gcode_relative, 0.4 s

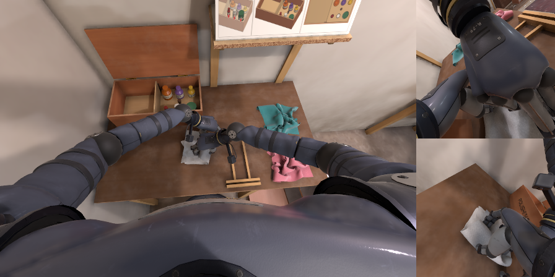R 378 -11 28, 1 12 -99, 8 99 12, 50, tips 15 14 124, 23 79 125, 7 79 125, -10 40 66, -21 39 59. L 467 -50 17, -1 -1 -100, 1 100 -1, 36, tips 15 -21 124, 24 -73 125, 6 -72 125, -10 -40 66, -21 -39 60. Base. Head -6 66. Camera 109 -6 781, 41 -4 -91, -10 -100 0

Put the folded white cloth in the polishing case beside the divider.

T1 G91 G1 X0.3 Y0.2 Z-0.6 A-0.2 B0.0 C0.0 S38.8
T1 M100 (thumb) -0.1 7.3 0.0
T1 M100 (index) 0.0 -5.2 0.0
T1 M100 (middle) 0.0 -5.1 0.0
T2 G91 G1 X-0.6 Y1.8 Z-0.7 A0.0 B0.0 C0.0 S29.0
T2 M100 (thumb) -0.3 -4.4 0.2
T2 M100 (index) 0.0 4.2 0.0
T2 M100 (middle) 0.0 4.1 0.0
